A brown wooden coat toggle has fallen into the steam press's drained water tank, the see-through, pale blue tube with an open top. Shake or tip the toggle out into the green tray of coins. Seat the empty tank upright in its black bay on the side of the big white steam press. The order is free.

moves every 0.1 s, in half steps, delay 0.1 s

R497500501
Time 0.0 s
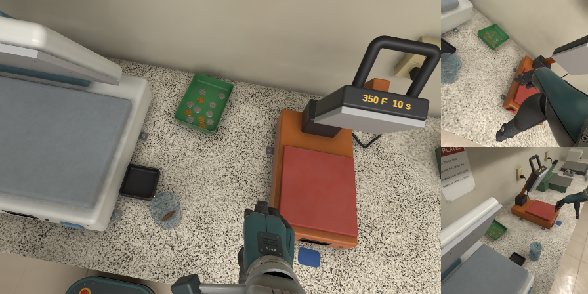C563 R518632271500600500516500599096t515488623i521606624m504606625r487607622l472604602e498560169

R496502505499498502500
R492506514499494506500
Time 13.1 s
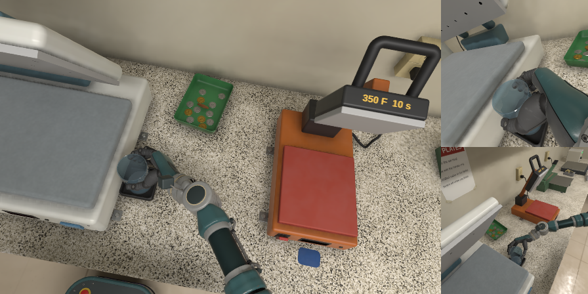C563 R452677321413550497496500600064t515509624i521587626m504589625r488589621l473586610e524629225

R496510498
R496504498
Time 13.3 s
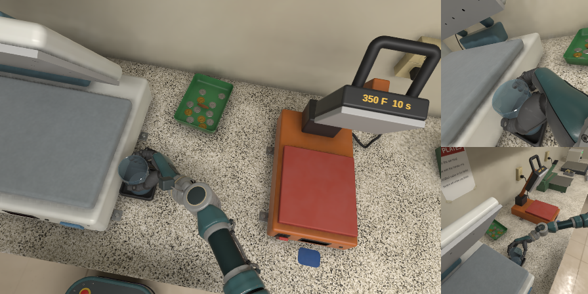C563 R452678321413550497496500600064t515509624i521587626m504589625r488589621l473586610e523630225

hold
hold
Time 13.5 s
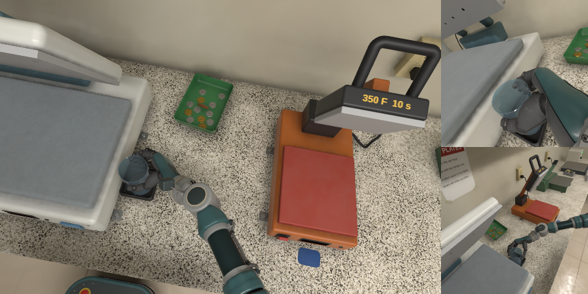C563 R452678321413550497497499600065t515508624i521587626m504589625r488589621l473586610e523630225

Rt500510500i500494500m500497500r500499500
Rt499500500i499500500m500500501r499500500
Rt500499500i500501500m500501500r500501500l500501500
Rt500499500i500502500m500502500r500502500
Rt500499500i500502500m500502499r501503500
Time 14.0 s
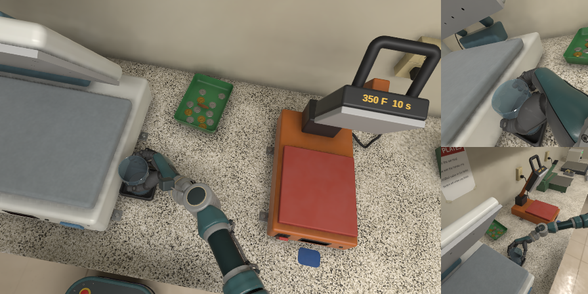C563 R452678321413550497496500600068t515507624i521588626m504590626r488589621l473587610e523630225

Rt500498500i500503500m500503500r500503500l500502500
Rt500491500i500508500m500507500r500508500l500508497
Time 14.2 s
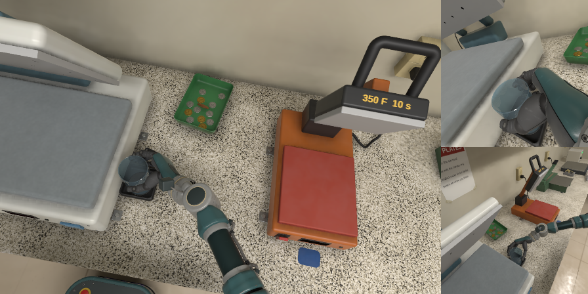C563 R452679321413550497496500600070t515506624i521590626m504592625r488592622l473588609e523630225

Ri500506500m500505500r499505500l500509497
Ri500503500m500502500
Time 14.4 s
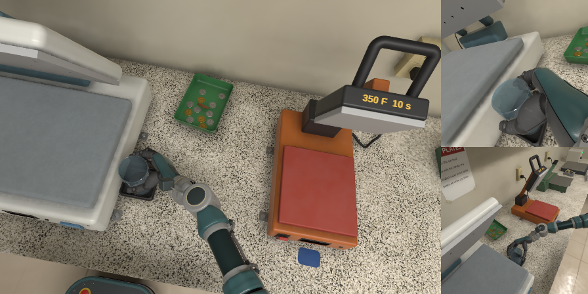C563 R452679321413550497496500600082t515499624i521596626m504596625r488597622l473594607e523630225

hold
R503496499t500495500i500505500m500505500r500505500l500505498
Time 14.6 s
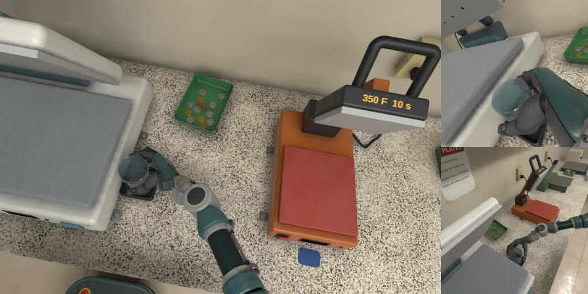C563 R452679321413550497496500600084t515497624i521596626m504596625r488597622l473597606e523630225

R511490501t500490499i500508499m500510500r500510500l499508496
R524480500i500508498
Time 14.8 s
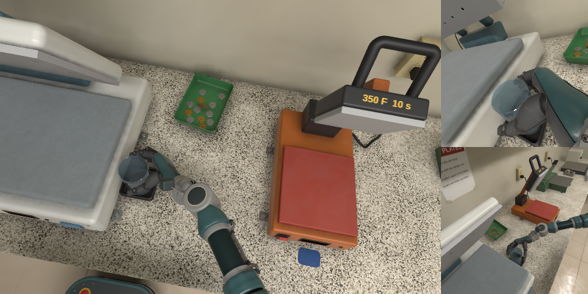C563 R453678321413550497496500600094t515492624i521601626m504602625r488602622l472600605e524629225

R538466500
R553450500
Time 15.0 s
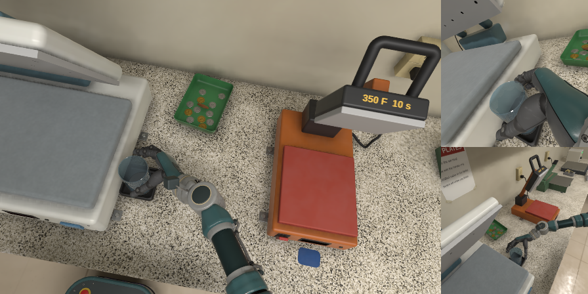C563 R457675321413550497497500600096t515488623i521605624m504606625r488606622l472604602e524627224

R561436501
R559432501
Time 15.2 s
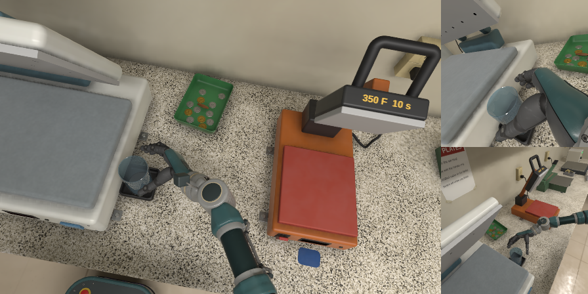C563 R463669321413550497497500600096t515488623i521606624m504606625r488607622l471604602e526623222

R551436499e511454485
R538448500
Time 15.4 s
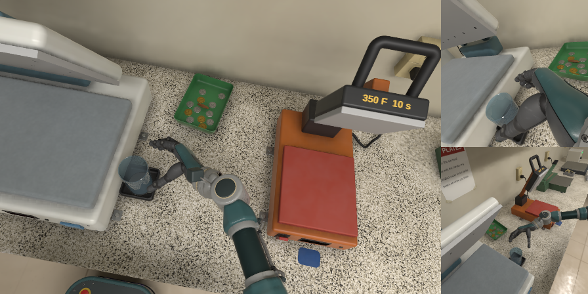C563 R469662321413550497497500600096t515488623i521606624m504606625r488607622l471604602e527618220

R526462501
R512478499
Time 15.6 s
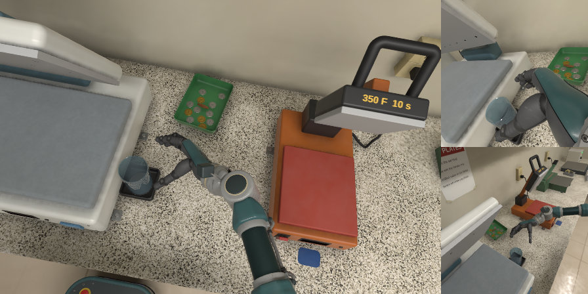C563 R473658322413550497497500600096t515488623i521606624m504606625r488607622l471604602e527615220

R503490499
hold
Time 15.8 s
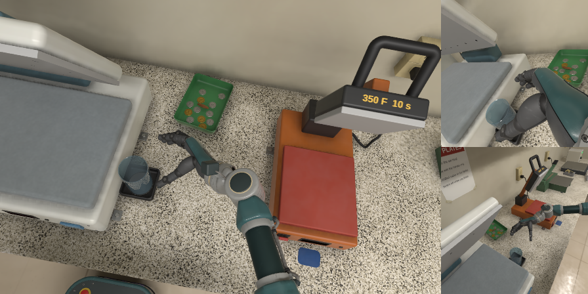C563 R473657322413550497497500600096t515488623i521606624m504606625r488607622l471604602e527615220

hold
hold
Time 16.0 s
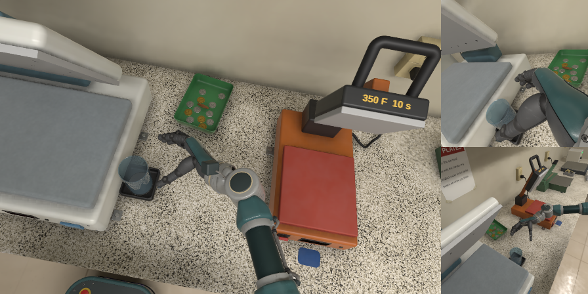C563 R473657322413550497497500600096t515488623i521606624m504606625r488607622l471604602e527615220

hold
hold
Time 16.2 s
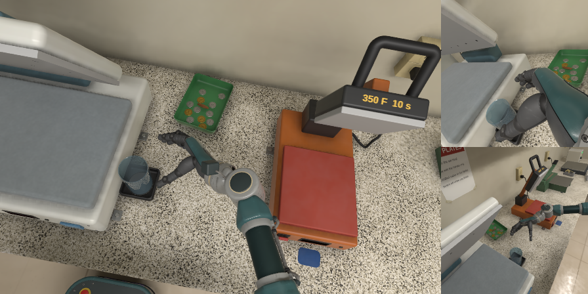C563 R473657322413550497497500600096t515488623i521606624m504606625r488607622l471604602e527615220

hold
hold
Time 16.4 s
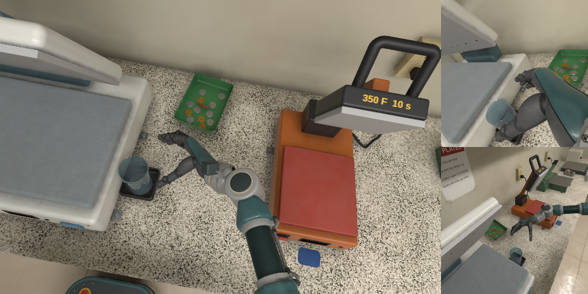C563 R473657322413550497497500600096t515488623i521606624m504606625r488607622l471604602e527615220

hold
hold
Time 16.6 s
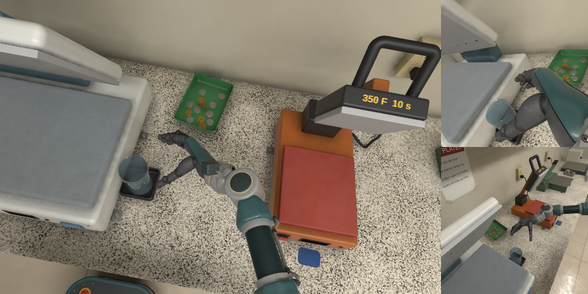C563 R473657322413550497496500600096t515488623i521606624m504606625r488607622l471604602e527615220

done
